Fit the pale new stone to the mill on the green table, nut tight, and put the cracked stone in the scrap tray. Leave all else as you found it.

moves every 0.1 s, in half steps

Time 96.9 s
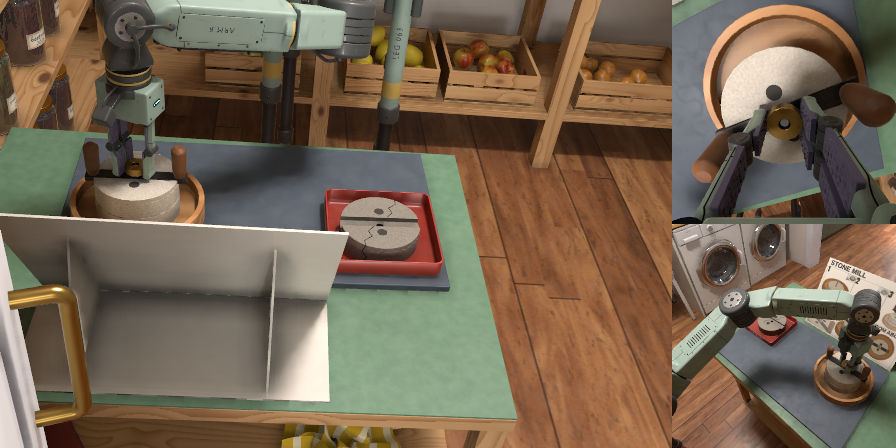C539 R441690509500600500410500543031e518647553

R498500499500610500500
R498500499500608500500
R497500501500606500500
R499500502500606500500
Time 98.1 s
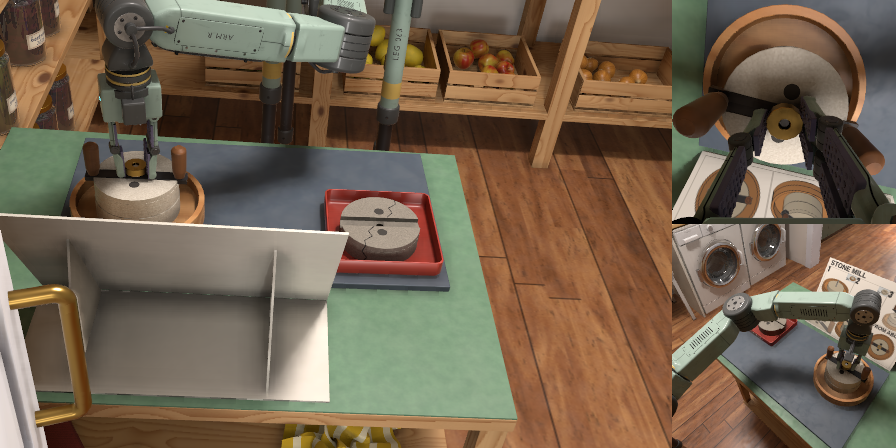C539 R440690510500600500598500521031e517652552

R502500501500606500500e502494501
R502500501500610500500e501484503
R502500501500610500500
R503500499500600500500
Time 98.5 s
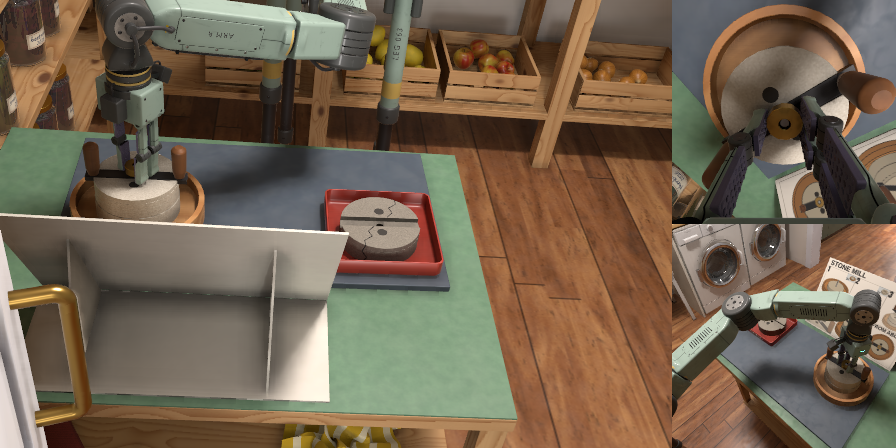C539 R440690510500600500582500443031e517651552

R503500499500562500500
hold
hold
hold
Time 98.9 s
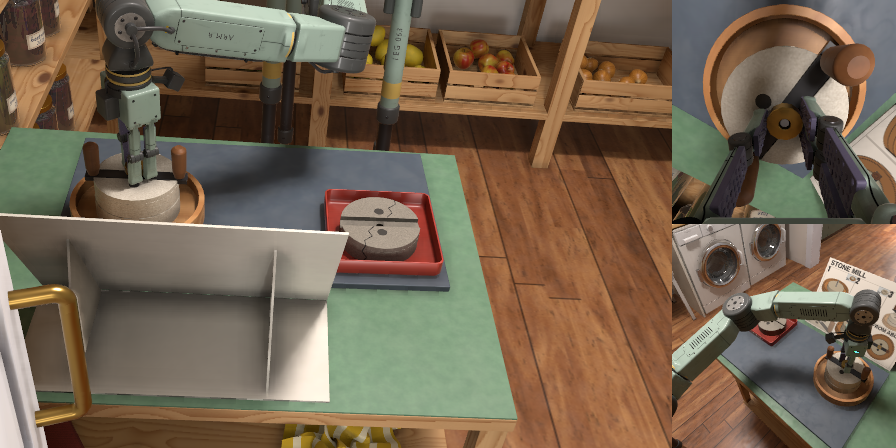C539 R440690510500600500563500423031e517651552

R503500499500500500515
R503500499500500500511
hold
hold
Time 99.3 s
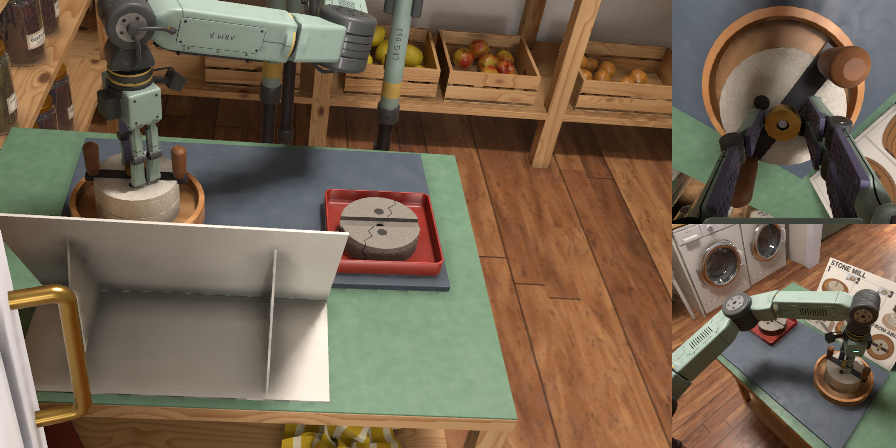C539 R441690510500600500563500422042e518651552

R499500502500474500500
R499500502500430500500
R498500499500402500500
R498498499500392500500
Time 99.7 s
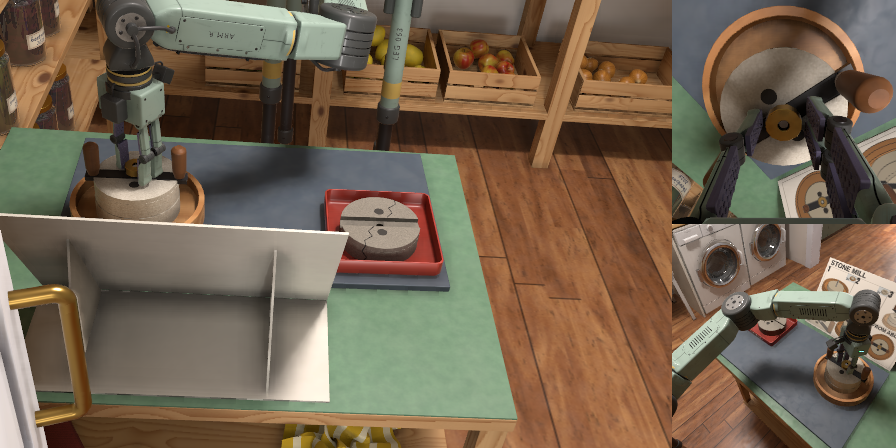C539 R441690510500600500591500458042e518650552

R500498500500392500500
R500500500500394500500
R500500500500392500500
R498500499500392500500
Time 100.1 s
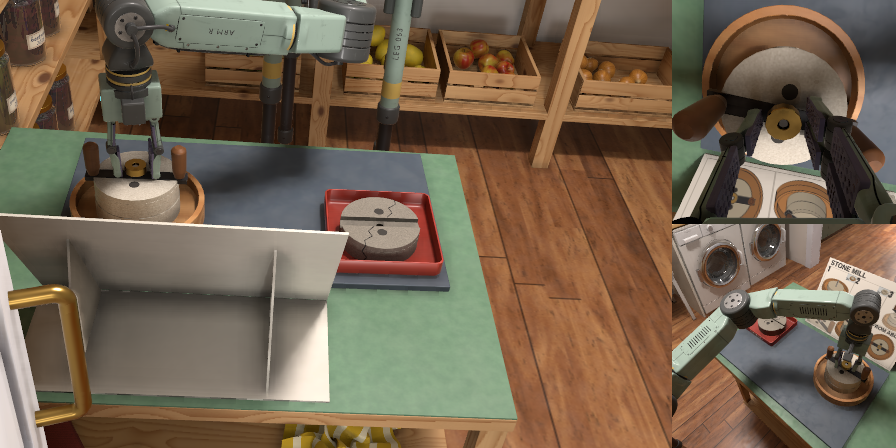C539 R441690510500600500592500538042e518648553

R500500500500394500500
R500500500500392500500
R500500500500394500500
R498500499500394500500
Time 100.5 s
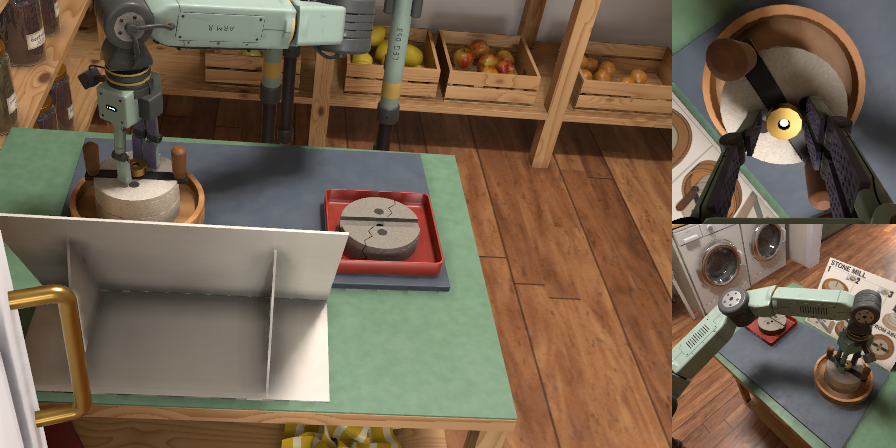C539 R440690510500600500536500593042e517645554

R500500500500392500500
R500500500499394502500
R501500498499396502500
R500500500500396500500
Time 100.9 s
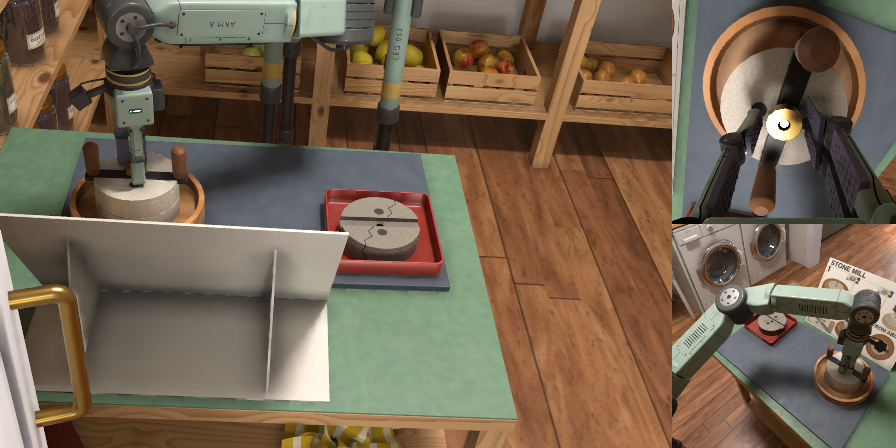C539 R440690509500600500456500590042e518642555

R501500498500392500500
R500498500500392500500e499494502
R503500499500390500500
R500500500500392500500e501494503
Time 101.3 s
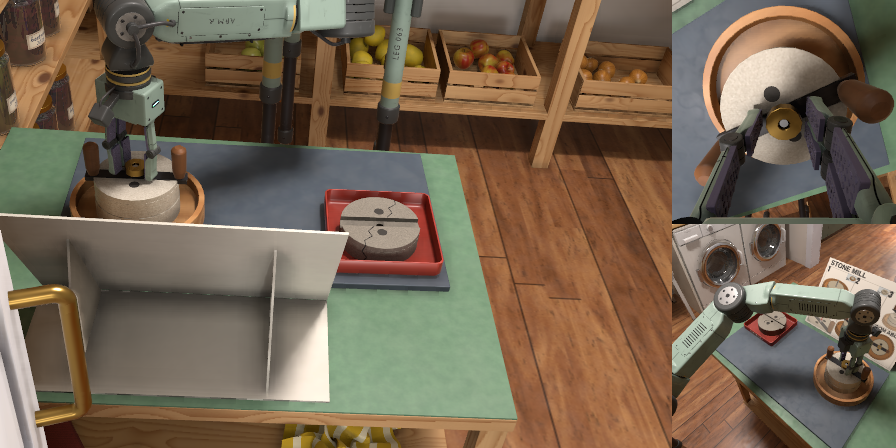C539 R441690509500600500404500529042e517639556

R500500500500392500500e501506498
R500500500500394500500
R502500501500392500500e501496503
R502498501500394500500e502508497
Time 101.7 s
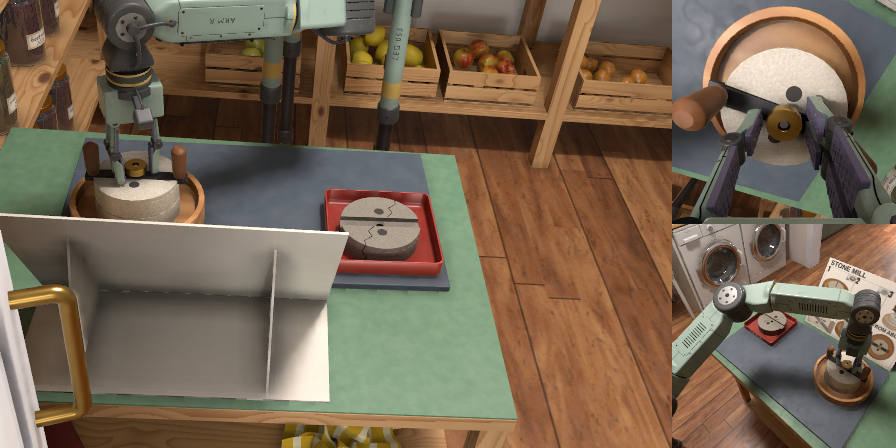C539 R441690509500600500414500449042e517639556

R500500500500392500500
R500502500500392500500
R499500502500392500500
R500498500500392500500
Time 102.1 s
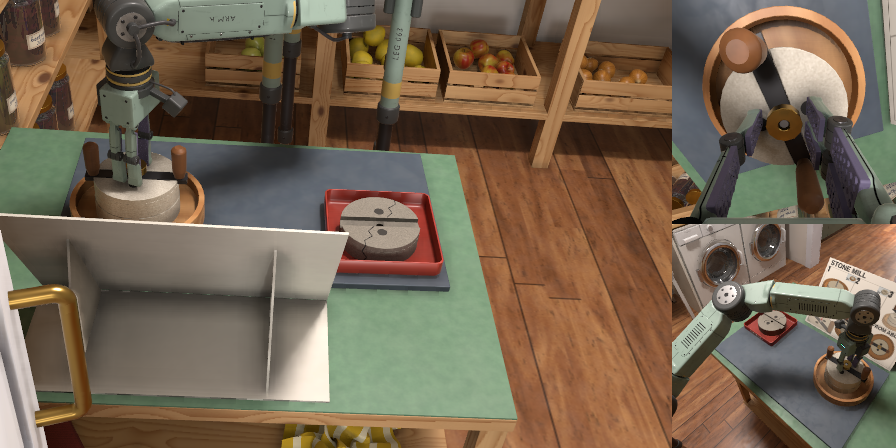C539 R441690510500600500479500402042e517638557

R500500500500418500500
R500500500500460500500
hold
hold
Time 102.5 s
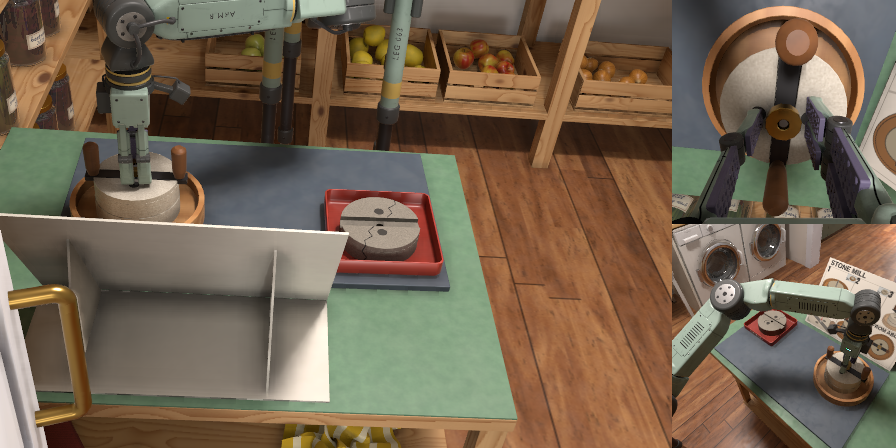C539 R441690509500600500516500401042e517636558

hold
R500500500500500500478
hold
hold
hold
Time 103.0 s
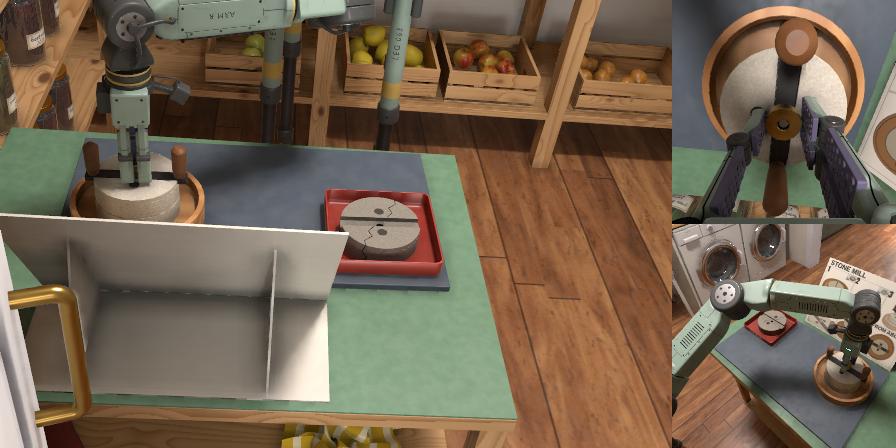C539 R441690510501600500516500401031e517636558

hold
hold
hold
hold
